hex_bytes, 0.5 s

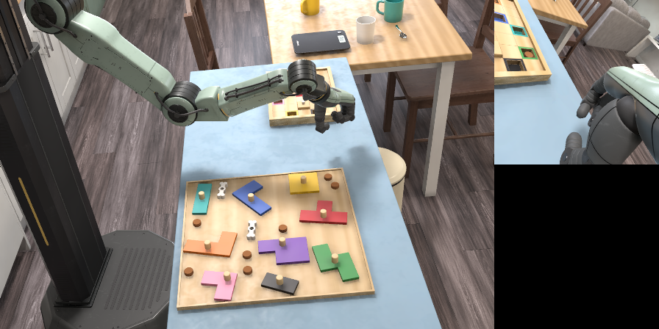R 161 969 1389, 2 100 2, 77 -3 63, 14, tips 22 33 129, 23 80 131, 8 52 90, -13 48 80. Base. Camera 1848, -5 61 79, 100 9 0

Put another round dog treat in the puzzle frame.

39D3FF8207F77ECBF1E08800800800800800800800800800800800800800800800
